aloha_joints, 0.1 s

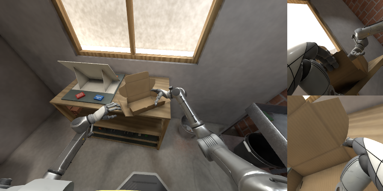R joints 31 17 -17 87 70 -63 37, 674 -18 833, -32 84 -43, 95 26 -19, 104, tips 6 -39 115, 25 134 120, 7 134 120, -11 134 117. L joints -5 30 -7 95 -53 47 82, 522 217 828, 49 -66 -57, -35 45 -82, 62, tips 12 -11 134, 25 -88 136, 7 -90 135, -12 -91 132. Torso joints 694. Base. Head 3 45. Camera 134 6 1396, 71 4 -70, 6 -100 0
[-0.094, 0.524, -0.129, 1.650, -0.931, 0.814, 1.428, 0.60, 0.012, -0.011, 0.134, 0.025, -0.088, 0.136, 0.007, -0.090, 0.135, -0.012, -0.091, 0.132, 0.546, 0.293, -0.300, 1.514, 1.215, -1.098, 0.640, 1.00, 0.006, -0.039, 0.115, 0.025, 0.134, 0.120, 0.007, 0.134, 0.120, -0.011, 0.134, 0.117, 0.694, 0.000, 0.000, 0.000, 0.058, 0.781]

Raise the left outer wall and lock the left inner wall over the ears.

[-0.057, 0.554, -0.175, 1.734, -1.049, 0.662, 1.490, 0.61, 0.012, -0.011, 0.134, 0.024, -0.090, 0.135, 0.007, -0.091, 0.135, -0.012, -0.091, 0.132, 0.537, 0.287, -0.296, 1.505, 1.226, -1.080, 0.601, 1.00, 0.006, -0.035, 0.118, 0.025, 0.132, 0.120, 0.007, 0.134, 0.120, -0.011, 0.134, 0.117, 0.694, 0.000, 0.000, 0.000, 0.058, 0.781]
